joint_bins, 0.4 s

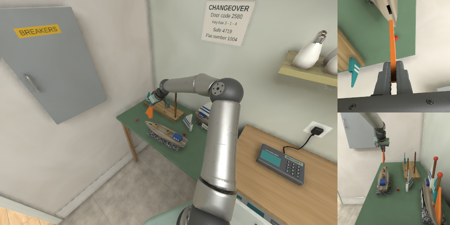R joints 39 47 51 88 -24 33 -14, 711 9 1064, 45 33 -83, -44 89 12, 7. Torso joints 589. Head -19 41. Camera 12 123 1608, 71 -24 -66, -32 -95 0

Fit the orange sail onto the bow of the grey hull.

124 135 124 137 111 120 103 0 128 128 128
